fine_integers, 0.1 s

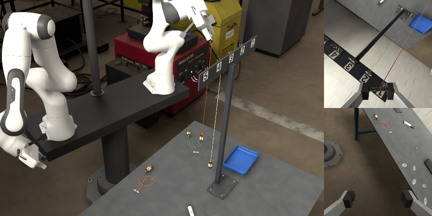R 371 -578 164, 47 54 -70, 88 -31 35, 80. L 644 117 642, 76 -13 -64, -35 74 -57, 29. Camera 1590 -915 1259, -63 52 -57, 63 77 1
37143,-57813,16378,-21532,-17567,-11481,8000,64394,11672,64206,-7543,21893,-5225,2881

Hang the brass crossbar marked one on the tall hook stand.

37166,-57825,16367,-21530,-17566,-11479,8000,66064,13635,64201,-5768,22010,-3225,1912
